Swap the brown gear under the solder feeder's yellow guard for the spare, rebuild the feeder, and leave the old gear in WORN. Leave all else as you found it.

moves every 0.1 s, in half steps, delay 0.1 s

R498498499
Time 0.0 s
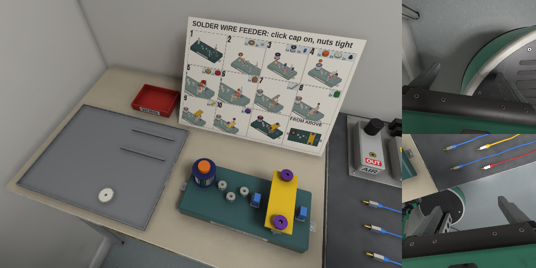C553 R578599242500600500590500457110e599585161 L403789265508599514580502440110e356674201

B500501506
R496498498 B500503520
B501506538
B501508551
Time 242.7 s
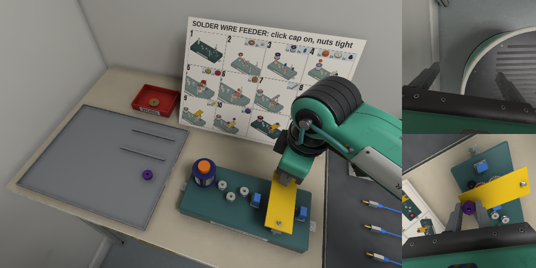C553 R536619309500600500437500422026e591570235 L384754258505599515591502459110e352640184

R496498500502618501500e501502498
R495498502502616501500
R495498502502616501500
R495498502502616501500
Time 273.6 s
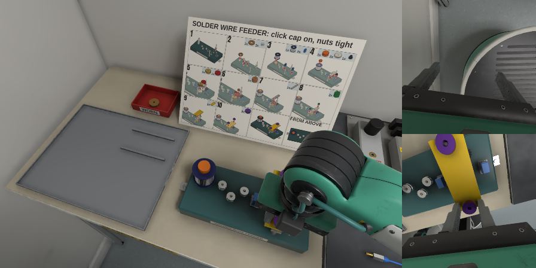C553 R528619285500600500597500476034e596562222 L384754258505599515591502459110e352639184

R498498499500400500500
R498498499500424500500
R499498497500454500466e499492502
R499498497500480500500
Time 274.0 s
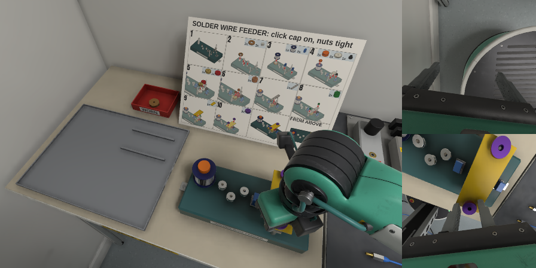C553 R528619285500600499594500533026e596562222 L384754258505599515591502459110e352639184

hold
hold
R496498498500518500500
R496498498500550500500
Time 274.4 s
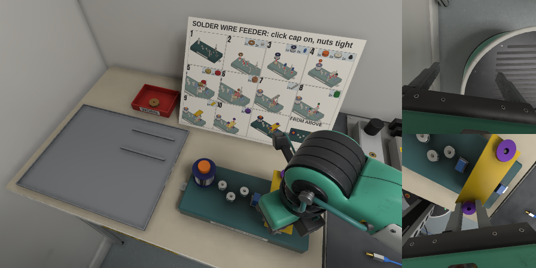C553 R528619285500600499595500530025e596562222 L384754258505599515591502459110e352639184

R496498498500580500500
R496498498500602500500
R496498498500612500500
R496498498500616500500e499498502
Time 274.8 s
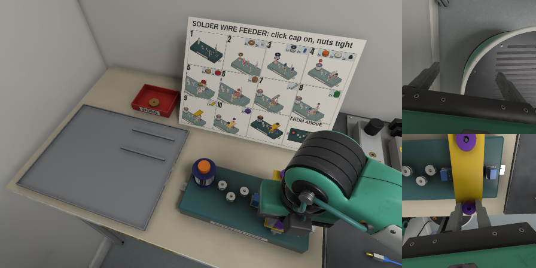C553 R528619285500600500596500471025e596562222 L384754258505599515591502459110e352639184

R496498498500616500500
R496498498500616500500
R496498498500614500500
R496498498500616500500
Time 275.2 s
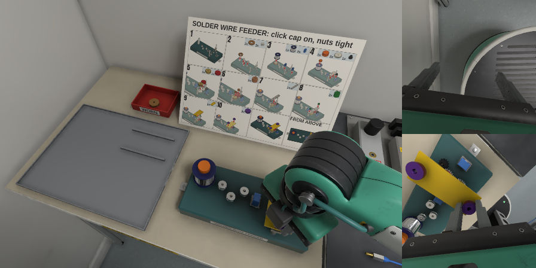C553 R528619285500600500531500405025e596563222 L384754258505599515591502459110e352639184

R496498498500618500500e499500502
R496498498500616500500
R496498498500616500500
R496498498500616500500
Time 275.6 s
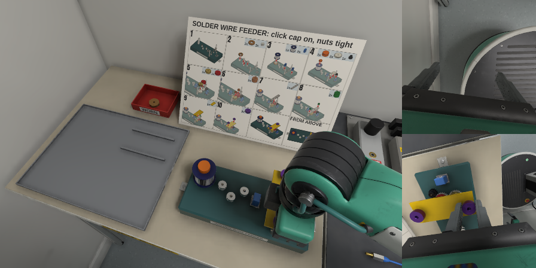C553 R528619285500600500446500416025e596564222 L384754258505599515591502459110e352640184

R496498498500616500500
R496498498500616500500e499502502
R496498498500616500500
R496498498500616500500
